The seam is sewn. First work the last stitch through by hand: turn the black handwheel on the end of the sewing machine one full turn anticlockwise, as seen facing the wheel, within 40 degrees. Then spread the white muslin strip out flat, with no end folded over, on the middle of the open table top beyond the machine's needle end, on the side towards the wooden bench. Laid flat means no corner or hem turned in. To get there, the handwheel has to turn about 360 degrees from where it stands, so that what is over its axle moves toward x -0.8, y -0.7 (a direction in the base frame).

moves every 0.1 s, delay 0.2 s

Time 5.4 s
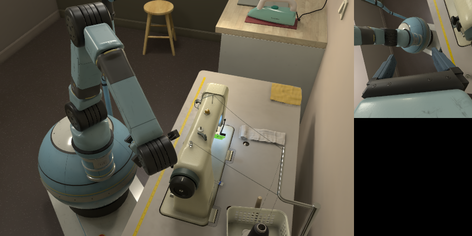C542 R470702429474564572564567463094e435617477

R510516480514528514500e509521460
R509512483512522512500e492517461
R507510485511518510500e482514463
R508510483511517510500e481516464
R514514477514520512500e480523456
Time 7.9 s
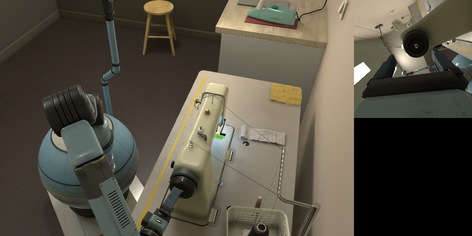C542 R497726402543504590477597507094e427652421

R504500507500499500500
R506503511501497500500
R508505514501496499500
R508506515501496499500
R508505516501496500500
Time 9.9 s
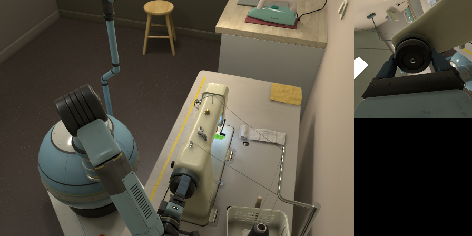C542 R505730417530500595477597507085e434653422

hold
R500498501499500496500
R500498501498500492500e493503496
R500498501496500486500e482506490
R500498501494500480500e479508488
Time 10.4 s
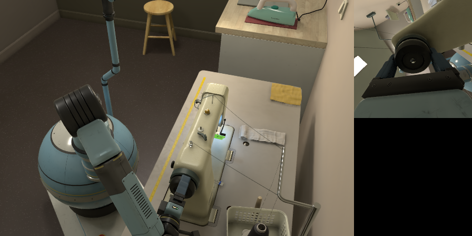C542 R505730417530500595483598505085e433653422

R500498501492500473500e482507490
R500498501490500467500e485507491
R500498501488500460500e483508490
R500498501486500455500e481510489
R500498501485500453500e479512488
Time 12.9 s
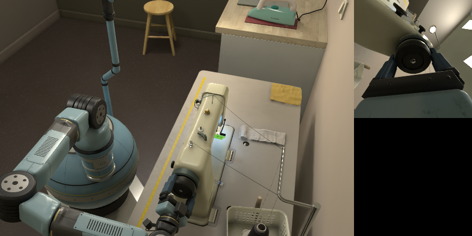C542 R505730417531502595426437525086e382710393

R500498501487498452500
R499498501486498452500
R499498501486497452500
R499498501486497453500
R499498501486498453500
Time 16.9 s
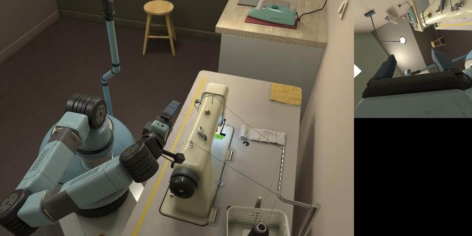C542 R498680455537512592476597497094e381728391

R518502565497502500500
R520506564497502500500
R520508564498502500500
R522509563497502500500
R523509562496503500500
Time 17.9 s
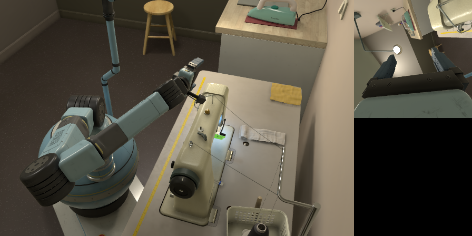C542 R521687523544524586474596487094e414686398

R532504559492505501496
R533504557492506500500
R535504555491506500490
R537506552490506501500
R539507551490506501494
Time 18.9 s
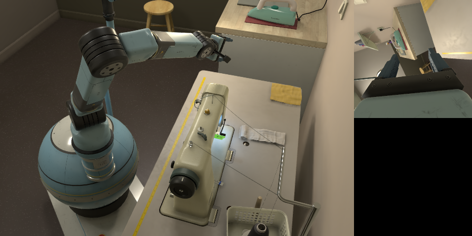C542 R557696575557550565466587463072e449627465

R532520506491505501500
R532523501490506502494e518495543
R532527494488507502500e518498541
R534533485487507502500e520501538
R534537478485508503494e522505536
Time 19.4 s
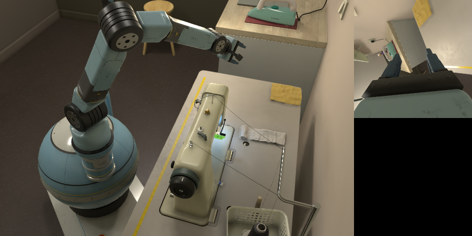C542 R574709578561562550459578452066e459623488

R536543469481510504500e527510533
R535546462479511504494e530513533
R533546458478511505500
R529544457477512506500
R526541458476512506500
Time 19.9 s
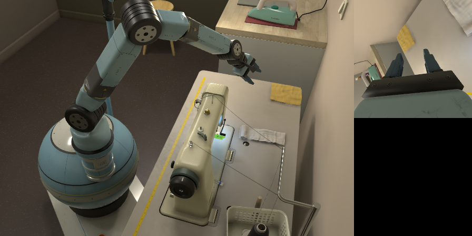C542 R593732561561578516445556438054e474629505

R523538460476511506500
R521536460477511507500
R518532463478511507500
R515528467480510507500
R512522473483509506500
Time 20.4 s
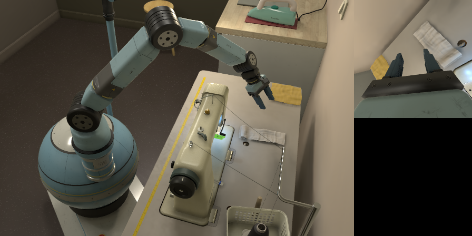C542 R605752540550582471427521435054e491643518

R509517479487507505500
R506512486490505503500
R504508489493503502500
R502503495496502501500
R500501498
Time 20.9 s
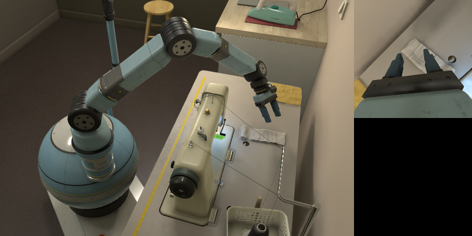C542 R610760530540576449420502441054e501653523

R500500500
hold
hold
hold
R501501498
R503504496501502501500
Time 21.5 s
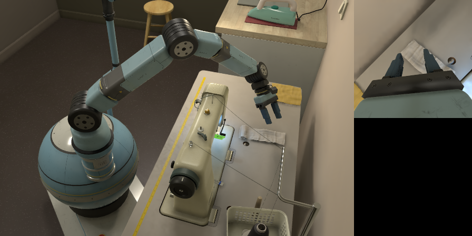C542 R610761529538575447419500442054e502655524

R507511492502504502500
R509516489503505502500
R508521487503506502500
R507521488503507502500
R506522491503506502500
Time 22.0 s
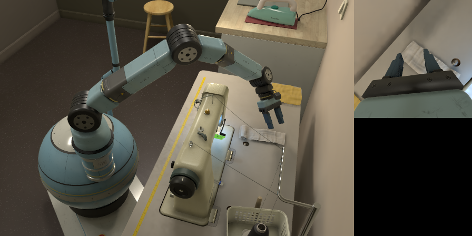C542 R613768524532579447415500448054e507662522

R505521494502504501500
R503519496
R502516498
R501511499
R500509501
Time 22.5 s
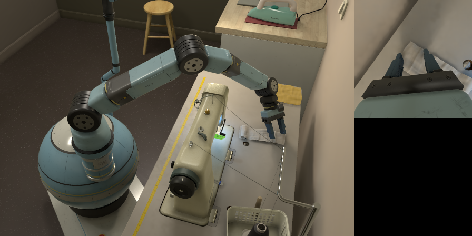C542 R616779521527581448412500453054e512669521

R501504504
R502503510500500501497
R503503518
R505503526501500500500
R506503535
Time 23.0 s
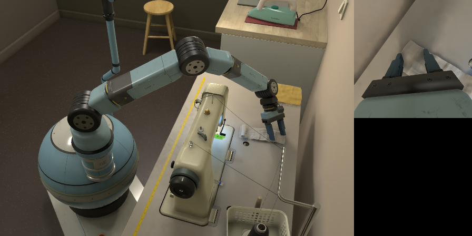C542 R617781525527581447411500454052e514673523

R506503541
R504503546
R501503547
R496503548
R491503546501500501500
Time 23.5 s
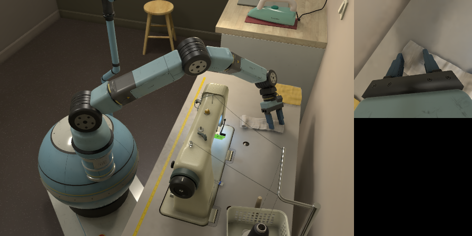C542 R619781546527581448411500454051e516679535

R486503545
R481503544
R476503542
R472503538
R468503535
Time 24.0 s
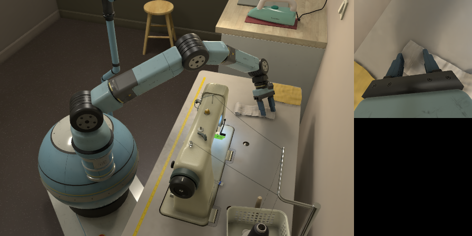C542 R612781569527581448411500454051e513680547

R465503533
R462503530501500501500e489487510
R461503527
R460503525
R458503525
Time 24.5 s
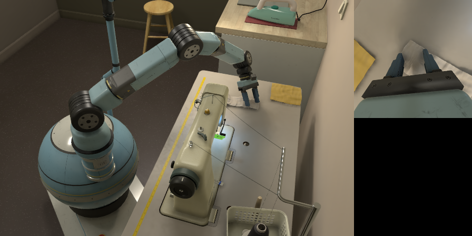C542 R594781585527581449411500454051e507673554

R457503522
R457503520
R456503520
R456503519
R455503518
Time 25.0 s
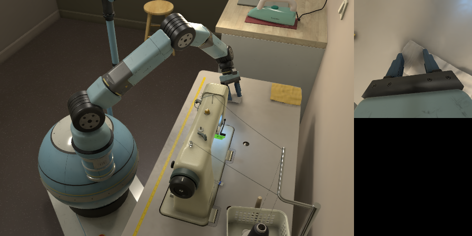C542 R572781597527581449411500454051e499665561

R455503516
R455503516
R458503515
R463503512
R470503509
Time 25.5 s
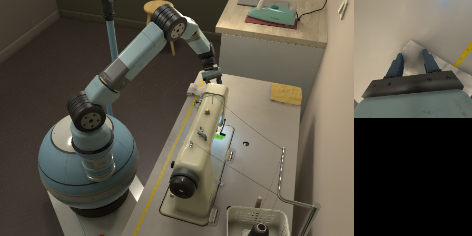C542 R551781605527581449411500453051e492659565

R478503506
R487503504
R496503501
R505502499
R514502496
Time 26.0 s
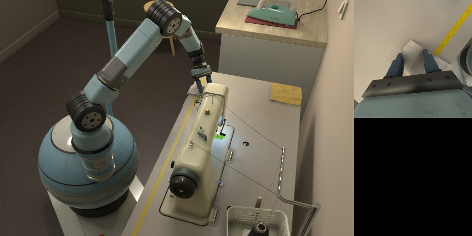C542 R539781608527581449411500454051e487656568

R520503494
R523502493
R525502492499499500500
R527502492
R527502492499500500500
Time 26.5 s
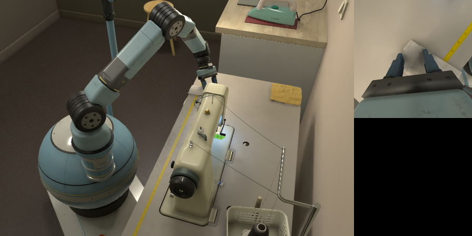C542 R549781606527581449412500453051e490658566

R528503491
R528503492499500499500
R530502492
R531502491499500500500
R534503490499500500500
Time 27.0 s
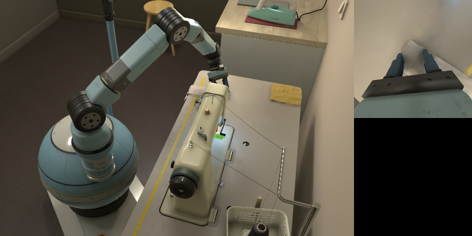C542 R564781603528580447412500453051e496664565

R536503490
R537502489499500499500
R537502489
R533503491499499500500
R528503491499499500500
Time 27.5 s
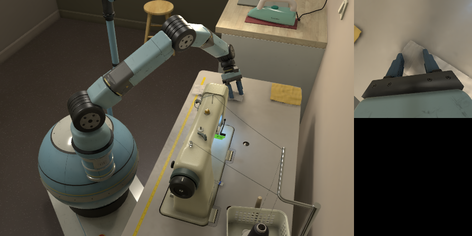C542 R583781598528579446411500454051e502672563

R520503494
R513502496
R506499498
R500495499
R495488502
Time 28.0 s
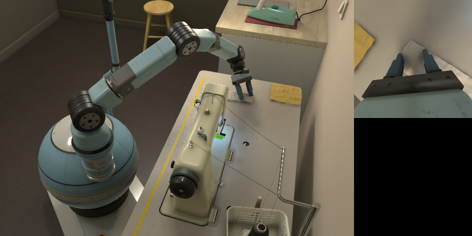C542 R592781595529579446412500453051e506677562

R491481506500500500487
R483478511
R476477516500500500474
R469479521
R465481523500500500481
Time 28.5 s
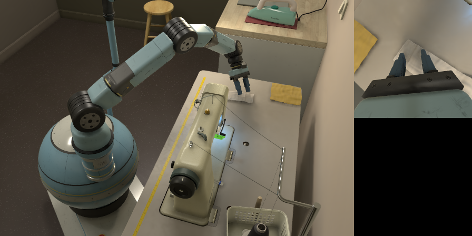C542 R585772600529579446412500453032e501670563

R462484524
R463486523
R465488523
R468490521
R473492518
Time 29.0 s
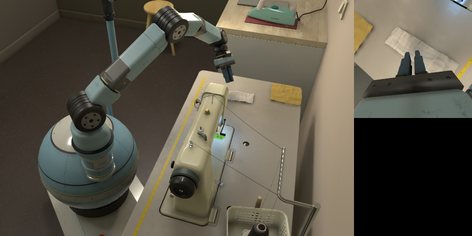C542 R568765611529579446412500453013e493662567

R480494513
R486496509
R491497505
R496498502
hold
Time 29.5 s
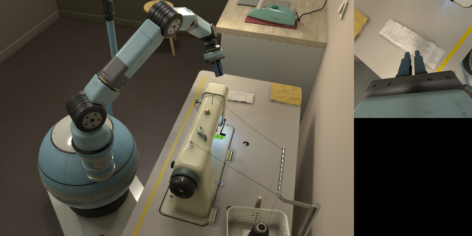C542 R556762618529579446412500453013e487658571

hold
hold
hold
R500500500
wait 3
R499495502500500500540
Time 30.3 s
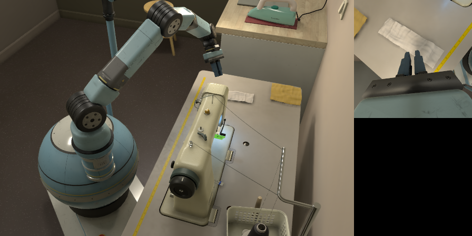C542 R556762618529579446412500453013e487658571

R498490504500500500540
R496485507500500500540
R495481510500500500540
R494478512499500500540
R494477511500500500540
R494478511500500500540
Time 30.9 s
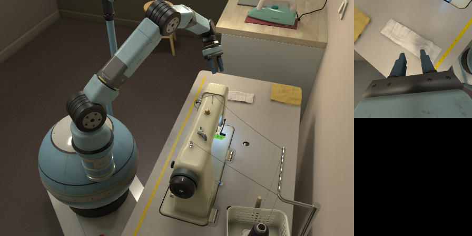C542 R554755622529579446412500453047e484656572

R495478510500500500533
R496483509
R497488505
R498495503
hold
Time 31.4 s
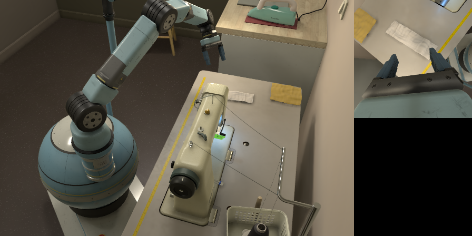C542 R551745627529579446412500453092e481653572

hold
hold
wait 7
R500498500
hold
hold
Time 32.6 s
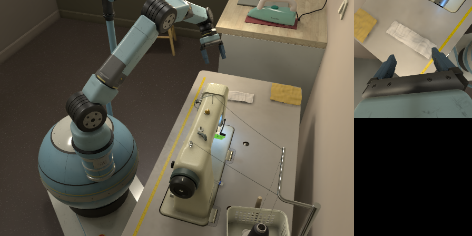C542 R551745627529579446412500453094e481653573

hold
hold
hold
hold
hold
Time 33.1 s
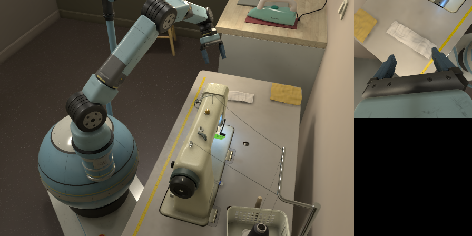C542 R551744627529579446412500453094e481653573

done
